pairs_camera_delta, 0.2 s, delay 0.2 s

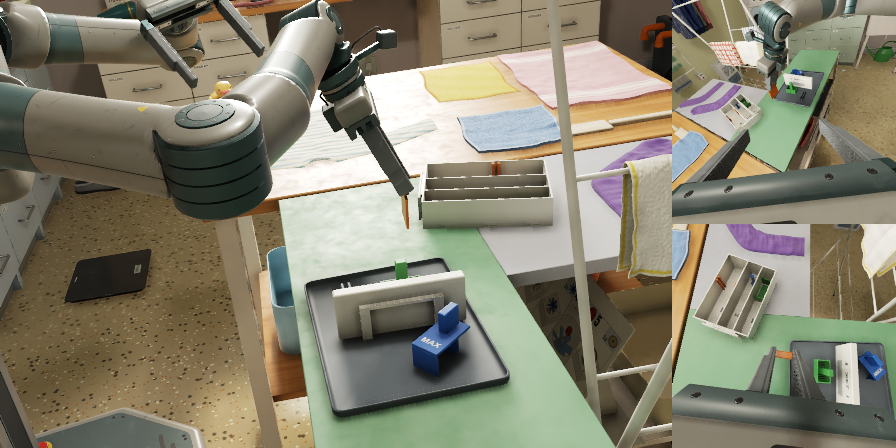R 98 -66 1103, 51 74 43, 5 48 -88, 29. L -186 -271 1236, 63 75 -21, -73 48 -48, 128. Camera 627, -11 -87 -48

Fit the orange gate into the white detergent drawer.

R: position x=+77 y=-50 z=+71 rotation rx=+0.9 ry=+5.1 rz=+1.4 grip=-10 | L: position x=-1 y=+0 z=+0 rotation rx=-0.1 ry=+0.1 rz=+0.0
